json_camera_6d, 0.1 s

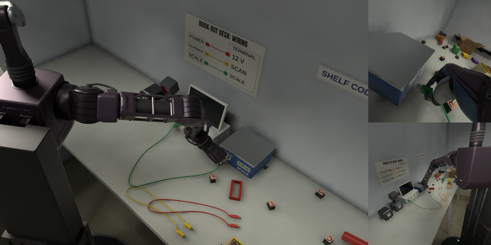R 160 162 1439, 25 57 78, 73 42 -54, 4, tips 7 29 103, 13 52 105, 6 38 52, -8 36 47, -18 35 43. Base. Camera 1139, 1 -74 -68
{"arm": {"position": [0.160, 0.162, 1.439], "rotation": [0.634, -0.710, 0.306, 0.731, 0.420, -0.539], "gripper": 0.004, "thumb": [0.007, 0.029, 0.103], "index": [0.013, 0.052, 0.105], "middle": [0.006, 0.038, 0.052], "ring": [-0.008, 0.036, 0.047], "little": [-0.018, 0.035, 0.043]}, "base": [0.000, 0.000, 0.000]}

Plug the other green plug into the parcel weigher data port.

{"arm": {"position": [0.163, 0.161, 1.441], "rotation": [0.603, -0.731, 0.320, 0.760, 0.403, -0.510], "gripper": 0.000, "thumb": [0.010, 0.045, 0.098], "index": [0.015, 0.037, 0.100], "middle": [0.006, 0.038, 0.052], "ring": [-0.008, 0.035, 0.047], "little": [-0.018, 0.035, 0.043]}, "base": [0.000, 0.000, 0.000]}
